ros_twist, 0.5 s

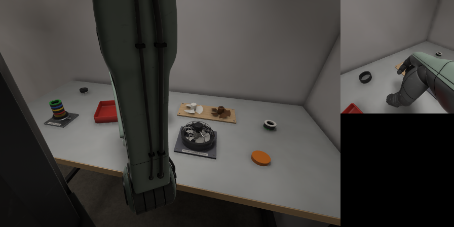R 361 301 1001, 21 49 -84, 91 -41 -1, 47, tips 19 11 149, 19 102 150, 8 52 90, -13 48 80. Base. Camera -69 -213 1312, 62 57 -54, 69 -73 1

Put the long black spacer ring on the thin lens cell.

twist: {linear: {x: 0.045, y: -0.059, z: -0.003}, angular: {x: -0.01, y: 0.01, z: -0.15}}
gripper: {position: 0.047}
thumb: {thumb_x: 0.000, thumb_y: 0.000, thumb_z: 0.000}
index: {index_x: 0.000, index_y: 0.000, index_z: 0.000}
middle: {middle_x: 0.000, middle_y: 0.000, middle_z: 0.000}
ring: {ring_x: 0.000, ring_y: 0.000, ring_z: 0.000}
cmd_vel: {linear: {x: 0.000, y: 0.000}, angular: {z: 0.000}}
